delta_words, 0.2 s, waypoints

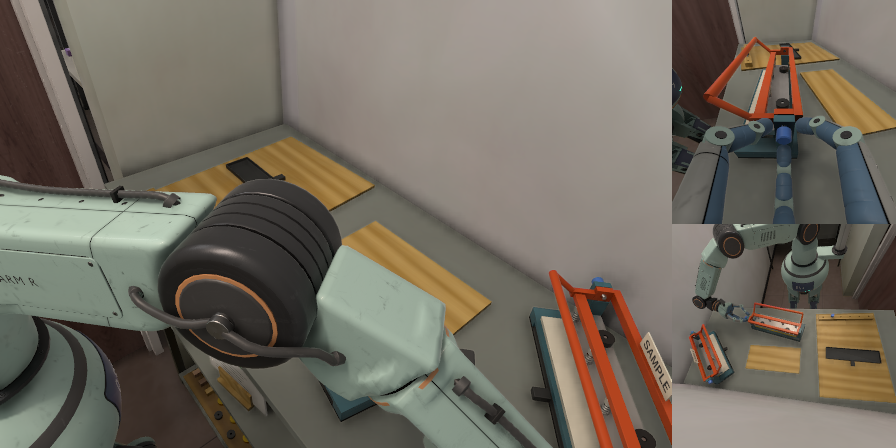R 104 521 341, -44 35 83, 85 47 25, 31, tips 0 -23 147, 21 12 147, -20 12 146. Base. Camera 614, 2 63 78, 100 -3 0

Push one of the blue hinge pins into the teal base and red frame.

R right 1 near 2 close 1t500500499i499500500m500500500 B500500500
